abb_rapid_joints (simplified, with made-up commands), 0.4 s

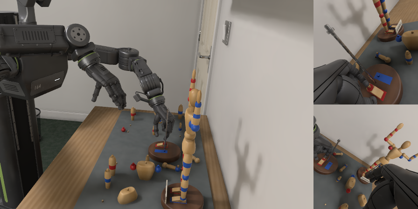R joints 131 53 -116 112 -97 68 -120, 529 -208 243, 0 0 -100, 100 0 0, 81, tips 13 -10 103, 18 89 104, 3 90 105, -11 90 102, -24 88 86. L joints 87 14 -94 68 69 -51 49, 650 -31 67, -5 -17 -98, -96 28 0, 13, tips 13 -21 104, 13 -57 105, 5 -37 62, -8 -34 55, -18 -32 50. Torso joints 584. Base. Camera 892 -852 538, -29 88 -38, 94 33 6
T_ROB_R: MoveAbsJ [130.8,52.7,-115.6,112.1,-96.7,68.2,-119.9], v10, fine, tool0;
T_ROB_R: g_MoveTo 80.6;
T_ROB_R: Set_thumb [12.5,-10.4,103.3];
T_ROB_R: Set_index [17.8,89.0,104.3];
T_ROB_R: Set_middle [3.3,89.6,105.3];
T_ROB_R: Set_ring [-10.6,89.9,102.2];
T_ROB_R: Set_little [-23.7,87.8,85.8];
T_ROB_L: MoveAbsJ [86.7,14.1,-93.7,68.2,69.1,-50.8,49.2], v10, fine, tool0;
T_ROB_L: g_MoveTo 13.0;
T_ROB_L: Set_thumb [12.9,-21.4,104.0];
T_ROB_L: Set_index [12.6,-57.5,105.4];
T_ROB_L: Set_middle [5.0,-36.5,62.0];
T_ROB_L: Set_ring [-8.0,-33.7,55.3];
T_ROB_L: Set_little [-17.8,-32.3,49.7];
Set_torso [584.3];
Set_base [0.0,0.0,0.0];

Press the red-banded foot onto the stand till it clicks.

T_ROB_R: MoveAbsJ [130.7,52.6,-115.7,111.9,-96.7,68.1,-120.0], v10, fine, tool0;
T_ROB_L: MoveAbsJ [85.2,13.4,-94.0,66.4,68.6,-49.4,48.3], v30, fine, tool0;
T_ROB_L: g_MoveTo 12.9;
T_ROB_L: Set_thumb [13.1,-21.0,104.1];
T_ROB_L: Set_index [12.4,-57.0,105.4];
T_ROB_L: Set_middle [4.7,-36.9,61.5];
T_ROB_L: Set_ring [-8.0,-33.6,54.6];
T_ROB_L: Set_little [-17.5,-32.4,49.2];
Set_base [-0.1,-0.1,0.0];
